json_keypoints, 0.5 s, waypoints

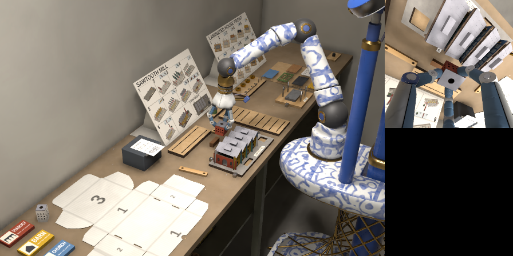R 460 145 110, 4 3 -100, -7 100 3, 36, tips 0 -22 145, 24 13 146, -24 13 146. Base. Camera -354 1691 1180, 45 -72 -53, -85 -52 -1
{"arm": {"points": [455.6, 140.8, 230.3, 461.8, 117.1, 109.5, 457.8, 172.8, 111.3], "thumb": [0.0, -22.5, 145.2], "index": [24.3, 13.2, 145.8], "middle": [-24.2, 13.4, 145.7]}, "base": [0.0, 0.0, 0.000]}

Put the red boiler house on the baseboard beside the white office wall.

{"arm": {"points": [411.9, 29.1, 232.0, 418.1, 15.0, 111.2, 417.6, 55.8, 113.4], "thumb": [0.0, -13.7, 141.2], "index": [7.4, 7.0, 138.8], "middle": [-7.1, 7.3, 139.5]}, "base": [0.0, 0.1, 0.000]}
